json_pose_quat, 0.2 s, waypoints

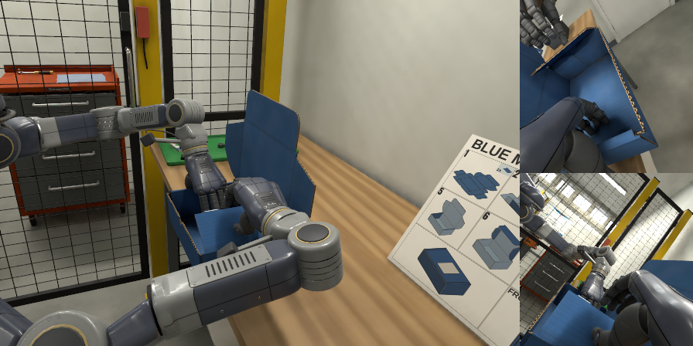R 569 -85 975, -16 71 -69, -15 67 73, 32, tips 15 22 125, 21 69 125, 4 69 125, -12 70 122, -28 74 110. L 523 101 870, -2 8 -100, -36 93 8, 84, tips 15 10 124, 21 -85 125, 4 -93 125, -12 -83 122, -27 -84 109. Base. Camera 453 -671 1321, 24 88 -40, 97 -24 6
{"right": {"position": [0.569, -0.085, 0.975], "rotation": [0.043, 0.099, -0.913, -0.394], "gripper": 0.032, "thumb": [0.015, 0.022, 0.125], "index": [0.021, 0.069, 0.125], "middle": [0.004, 0.069, 0.125], "ring": [-0.012, 0.070, 0.122], "little": [-0.028, 0.074, 0.110]}, "left": {"position": [0.523, 0.101, 0.870], "rotation": [0.003, 0.182, -0.982, -0.041], "gripper": 0.084, "thumb": [0.015, 0.010, 0.124], "index": [0.021, -0.085, 0.125], "middle": [0.004, -0.093, 0.125], "ring": [-0.012, -0.083, 0.122], "little": [-0.027, -0.084, 0.109]}, "base": [0.000, 0.000, 0.000]}

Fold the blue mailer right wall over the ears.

{"right": {"position": [0.570, -0.083, 0.972], "rotation": [0.041, 0.100, -0.927, -0.359], "gripper": 0.019, "thumb": [0.016, 0.037, 0.122], "index": [0.021, 0.062, 0.124], "middle": [0.004, 0.066, 0.124], "ring": [-0.012, 0.065, 0.122], "little": [-0.028, 0.067, 0.110]}, "left": {"position": [0.522, 0.102, 0.856], "rotation": [0.010, 0.181, -0.981, -0.068], "gripper": 0.068, "thumb": [0.015, 0.006, 0.125], "index": [0.021, -0.084, 0.125], "middle": [0.004, -0.088, 0.125], "ring": [-0.012, -0.082, 0.122]}}
